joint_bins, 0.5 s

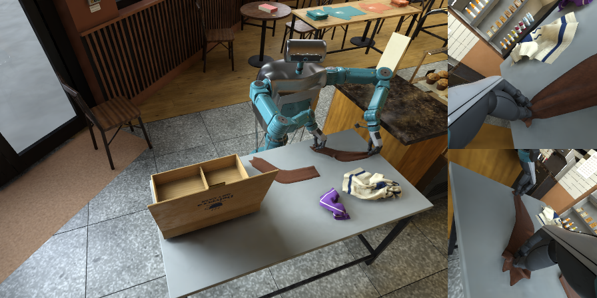R joints 101 9 -110 126 38 -77 96, 376 55 18, 0 0 -100, 84 54 0, 0, tips 16 39 126, 22 53 126, 4 51 126. L joints 114 69 -123 118 44 -49 71, 526 321 18, 0 1 -100, -100 -1 0, 0, tips 16 -40 126, 26 -51 126, 4 -49 125. Torso joints 196. Base. Camera 1301 -846 1162, -68 22 -70, 32 95 -2

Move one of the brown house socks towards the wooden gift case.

145 134 143 134 152 128 120 0 128 128 128 128 127 127 128 128 128 145 129 135 131 153 116 112 0 128 128 128 128 128 128 128 128 128 129 128 128 128
